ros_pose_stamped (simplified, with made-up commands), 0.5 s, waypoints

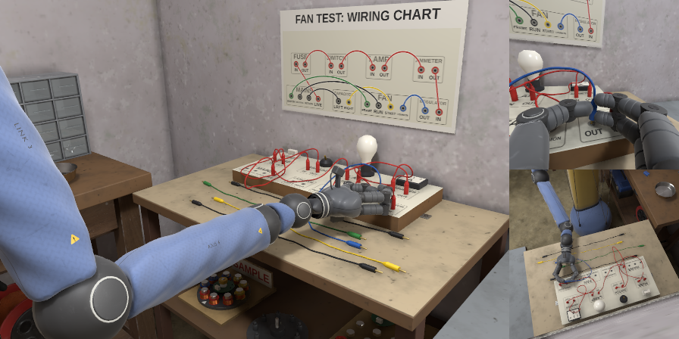R 907 -521 75, 93 -37 -7, -37 -93 0, 2, tips 0 -14 159, 15 9 160, -15 11 161. Base. Camera -93 -909 496, 75 58 -32, 60 -80 -4
pose: {position: {x: 0.9067, y: -0.5214, z: 0.0747}, orientation: {x: 0.719, y: -0.140, z: 0.668, w: 0.129}}
gripper: {position: 0.0017}
thumb: {thumb_x: 0.0000, thumb_y: -0.0139, thumb_z: 0.1592}
index: {index_x: 0.0152, index_y: 0.0094, index_z: 0.1602}
middle: {middle_x: -0.0152, middle_y: 0.0113, middle_z: 0.1606}
base: {forward: 0.0000, left: 0.0000, turn_left: 0.000}

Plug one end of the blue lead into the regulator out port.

pose: {position: {x: 0.9067, y: -0.5203, z: 0.0619}, orientation: {x: 0.724, y: -0.128, z: 0.664, w: 0.139}}
gripper: {position: 0.0000}
thumb: {thumb_x: 0.0000, thumb_y: 0.0029, thumb_z: 0.1479}
index: {index_x: 0.0152, index_y: -0.0041, index_z: 0.1521}
middle: {middle_x: -0.0152, middle_y: -0.0043, middle_z: 0.1516}
base: {forward: 0.0000, left: -0.0001, turn_left: -0.001}
